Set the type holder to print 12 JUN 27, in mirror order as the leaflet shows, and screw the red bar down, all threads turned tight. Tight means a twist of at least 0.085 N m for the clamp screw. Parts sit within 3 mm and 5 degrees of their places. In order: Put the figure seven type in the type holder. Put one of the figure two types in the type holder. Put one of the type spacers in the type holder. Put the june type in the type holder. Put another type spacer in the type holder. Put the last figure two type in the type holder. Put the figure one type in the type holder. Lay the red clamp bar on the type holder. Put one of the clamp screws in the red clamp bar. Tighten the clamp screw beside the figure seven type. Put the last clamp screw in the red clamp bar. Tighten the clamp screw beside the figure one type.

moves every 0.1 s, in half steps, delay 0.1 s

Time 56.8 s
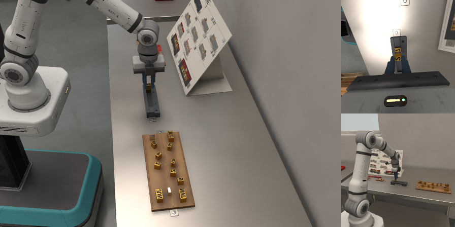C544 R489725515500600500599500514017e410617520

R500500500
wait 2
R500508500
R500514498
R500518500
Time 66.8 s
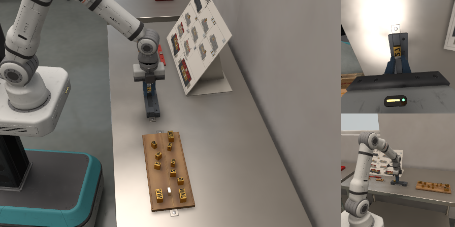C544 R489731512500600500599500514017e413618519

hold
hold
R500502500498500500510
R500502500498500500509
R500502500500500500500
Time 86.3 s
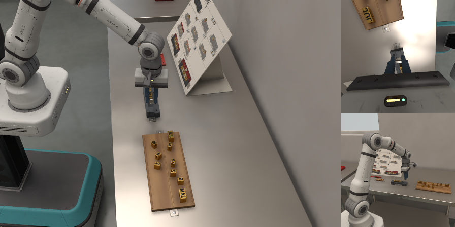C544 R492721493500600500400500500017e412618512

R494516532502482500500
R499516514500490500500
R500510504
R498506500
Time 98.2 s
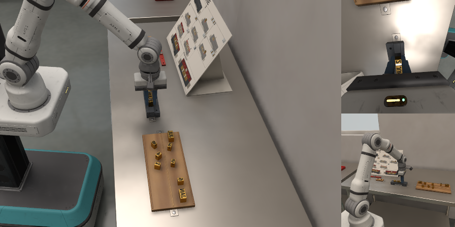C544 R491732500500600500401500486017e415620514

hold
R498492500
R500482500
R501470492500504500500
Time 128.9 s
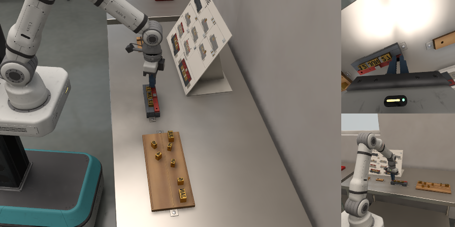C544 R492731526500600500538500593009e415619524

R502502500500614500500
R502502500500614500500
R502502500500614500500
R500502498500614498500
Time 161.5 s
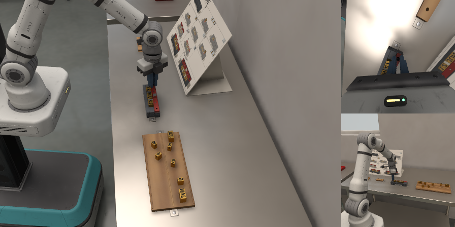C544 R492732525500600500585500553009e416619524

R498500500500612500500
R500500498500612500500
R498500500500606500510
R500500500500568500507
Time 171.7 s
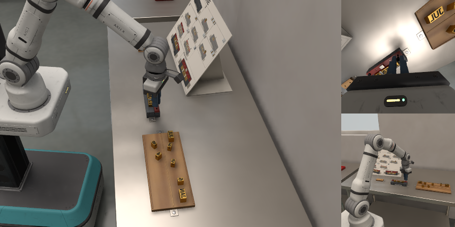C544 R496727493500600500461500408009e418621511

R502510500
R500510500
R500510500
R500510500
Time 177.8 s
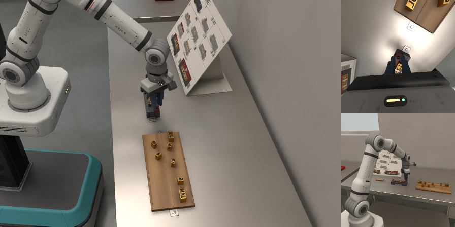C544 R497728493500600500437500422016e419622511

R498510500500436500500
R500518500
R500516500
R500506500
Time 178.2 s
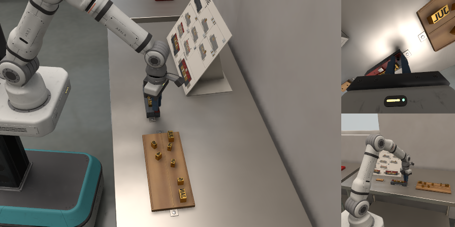C544 R497731493500600500461500408016e420623511

hold
R500498500500500500484
hold
R500500500
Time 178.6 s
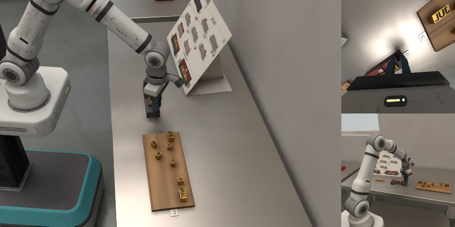C544 R496731493500600500461500408016e420623511

hold
hold
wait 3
R500500500500544500500
R500500500500588500500
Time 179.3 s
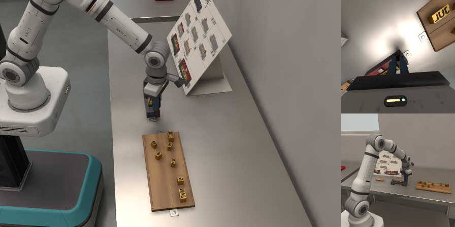C544 R496731493500600500450500413009e420623511

R500500500500606498500
R500500500500606498500
R500500500500606500500
R500500500500608500500
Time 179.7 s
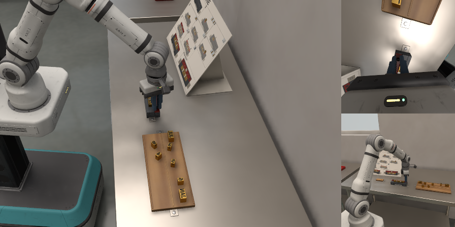C544 R496731493500600500404500474009e420623511

R500500500500608500500
R502500500500606500500
R502500500500606500500
R502500500500608500500
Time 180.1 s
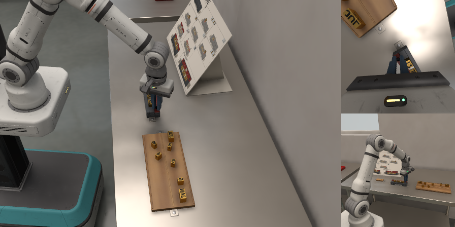C544 R496731493500600500409500541009e420623511

R502500500500608500500
R502500500500608498500
R502500500500606498500
R502500500500606500500
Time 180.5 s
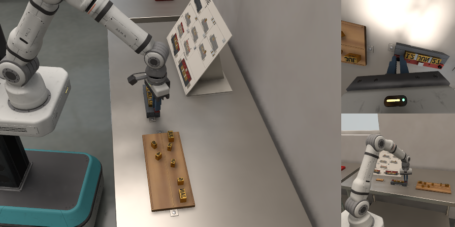C544 R496731493500600500466500594009e420623511

R502500500500608500500
R502500500500608500500
R502500500500606498500
R502500500500606498500
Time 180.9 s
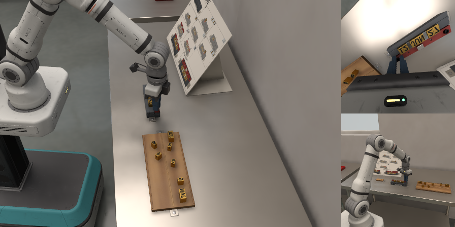C544 R496731493500600500552500586009e420623511

R502500500500608500500
R502500500500608500500
R502500500500608500500
R502500500500600498510
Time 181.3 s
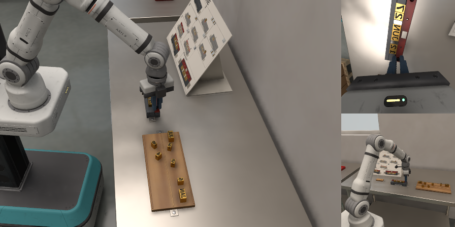C544 R496731493500600500597500523009e420623511

R502500500500562498507
R500500500500522500500
hold
R500500500500500500500
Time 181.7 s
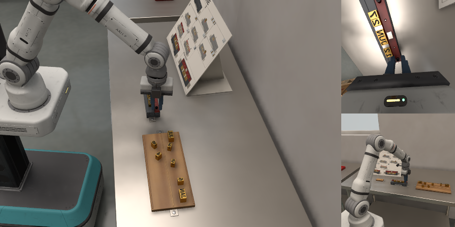C544 R497732493500600500600500495016e420623511

hold
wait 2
R498488500
R498478500500492500500
R500482500500456500500
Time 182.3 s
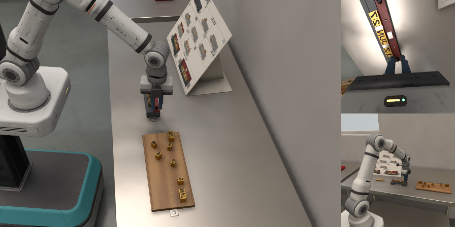C544 R496730493500600500600500496016e420622511

R502494498500416500500
R500500500500398500500
R498500500500394500500
R498498500500392500500
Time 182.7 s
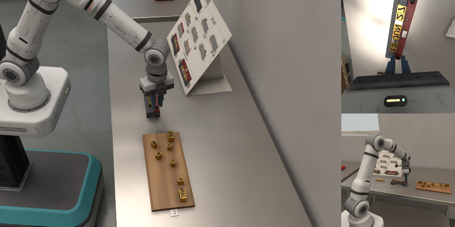C544 R496729493500600500579500561016e419622511

R500500500500392500500
R500500500500394500500
R500500500500394500500
R500498500500392500500
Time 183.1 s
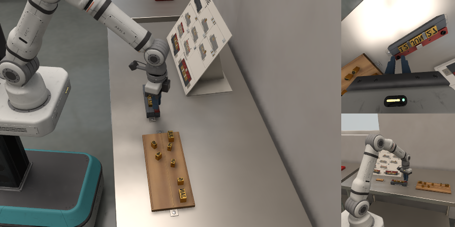C544 R496729493500600500522500598016e419622511

R500498500500392500500
R500500500500392500500
R500500500500394500500
R500500500500394500500
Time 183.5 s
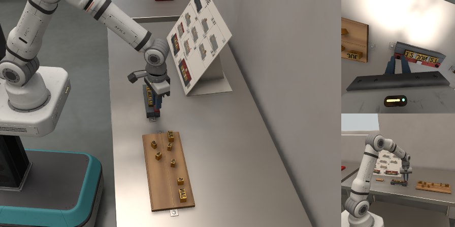C544 R497729493500600500437500578016e419622511

R500500500500392500500
R500500500500392500500
R500500500500394500500
R500498500500394500500
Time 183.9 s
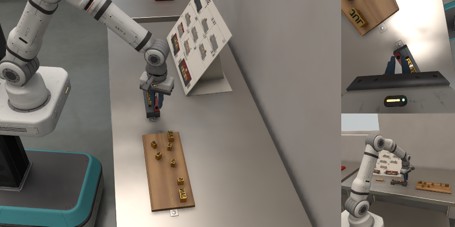C544 R497729493500600500401500510016e419622511

R500498500500392500500
R500500500500392500500
R498500500500394500500
R498500500500394500500
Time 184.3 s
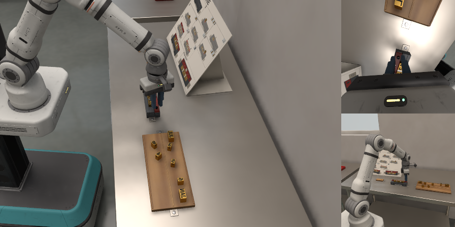C544 R497729493500600500423500436016e419622511

R500502500500400500500
R500512500500436500500
R500520500500476500500
R500514500
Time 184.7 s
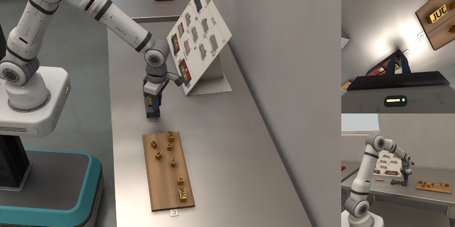C544 R496730493500600500461500408016e419622511

hold
hold
R500500500500500500484
hold
hold
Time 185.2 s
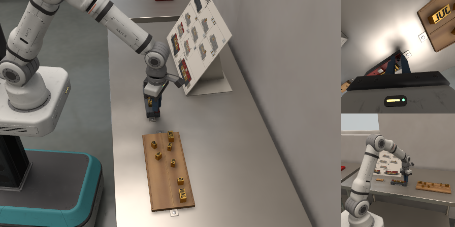C544 R497732493500600500461500408011e420623511

hold
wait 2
R500500500500544500500
R500500500500588500500
R500500500500606500500
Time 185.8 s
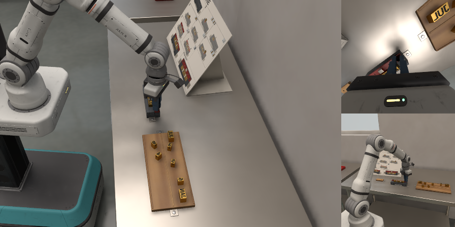C544 R497732493500600500451500413009e420623511

R500500500500608498500
R500500500500608498500
R500500500500606500500
R500500500500606500500
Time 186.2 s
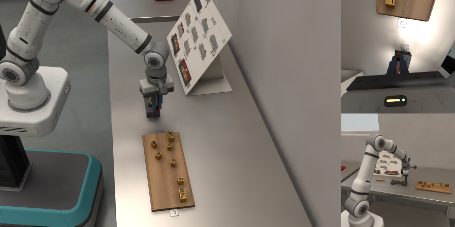C544 R496732493500600500403500474009e420623511

R500500500500608500500
R500500500500608500500
R502500500500608500500
R502500500500606500500
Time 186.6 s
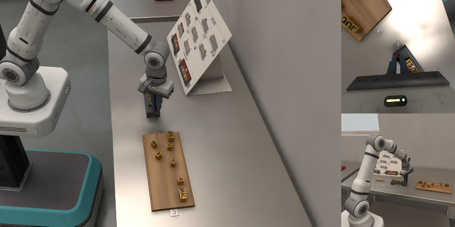C544 R496732493500600500419500559009e420623511

R502500500500606500500
R502500500500608500500
R502500500500608498500
R502500500500606498500
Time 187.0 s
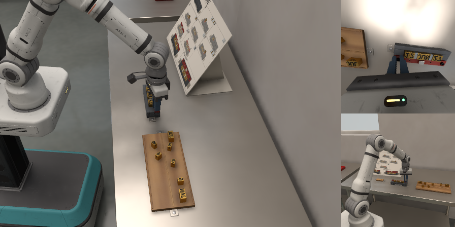C544 R496732493500600500475500597009e420623511

R502500500500606500500
R502500500500608500500
R502500498500608500500
R502500498500608498500
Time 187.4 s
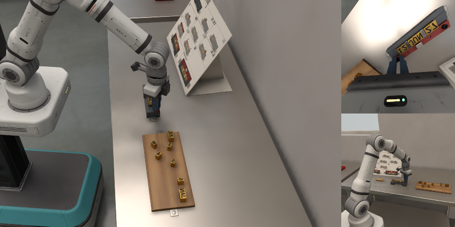C544 R496732493500600500552500586009e420623511

R502500498500606498500
R502500498498606500500
R502500498500600500510
R500500498500564500507
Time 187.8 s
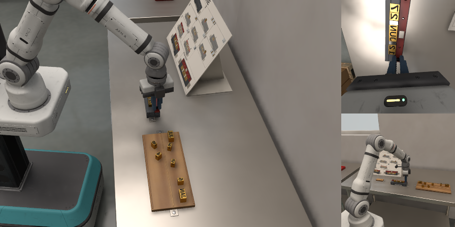C544 R496732493500600500597500523009e420623511

hold
R500500500
hold
hold
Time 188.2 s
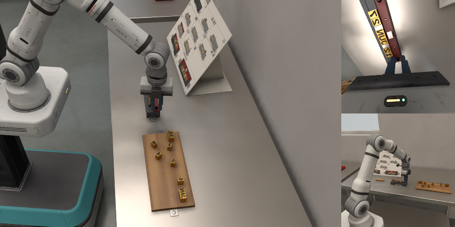C544 R496732493500600500600500495016e420623511

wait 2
R500488500
R500478500500494500500
R500480500500458500500
R500492500500418500500
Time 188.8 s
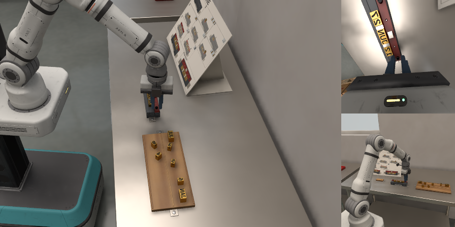C544 R496729493500600500600500501016e419622511

R500500500500396500500
R498500500500392500500
R498500500500392500500
R500500500500394500500
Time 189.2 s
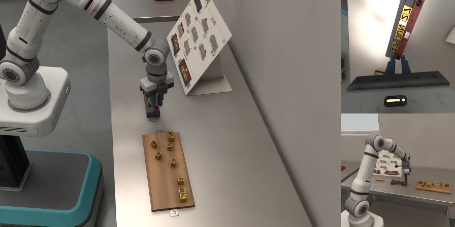C544 R496729493500600500579500561016e419622511

R500500500500394500500
R500500500500392500500
R500498500500392500500
R500498500500394500500
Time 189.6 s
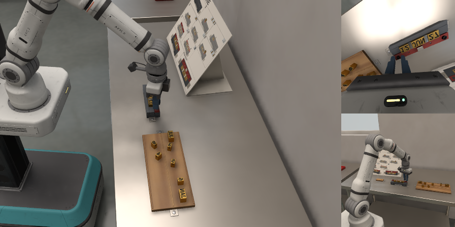C544 R496729493500600500512500599016e419622511

R500500500500394500500
R500500500500392500500
R500500500500392500500
R500500500500392500500
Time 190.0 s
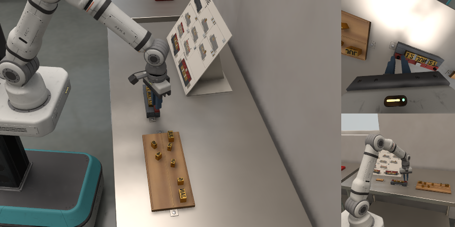C544 R496729493500600500437500578016e419622511

R500500500500394500500
R500500500500394500500
R500498500500392500500
R500498500500392500500
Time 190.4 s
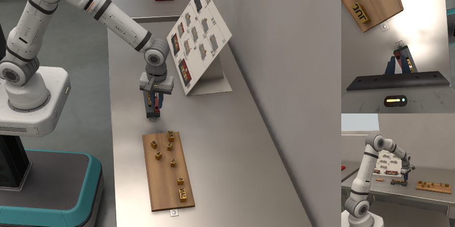C544 R496729493500600500400500500016e419622511

R500500500500394500500
R498500500500394500500
R498500500500392500500
R500502500500400500500
